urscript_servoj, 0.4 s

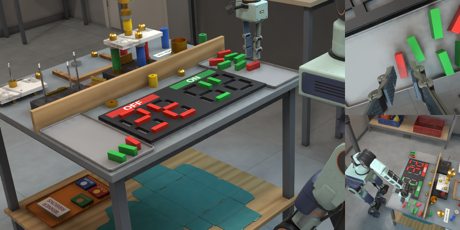R joints 37 43 26 103 -27 41 -79, 506 -142 64, 0 1 -100, 99 -11 0, 26. Torso joints 373. Base. Camera -705 1305 750, 68 -59 -43, -68 -72 -8
servoj([0.6422, 0.7539, 0.4607, 1.7905, -0.4753, 0.7129, -1.3825])
rq_move(206)
set_torso([0.373])
set_base([0.000, 0.000, 0.0000])

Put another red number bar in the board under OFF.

servoj([0.6187, 0.7953, 0.4278, 1.7967, -0.5015, 0.6613, -1.3532])
rq_move(238)
set_base([0.000, 0.000, 0.0001])
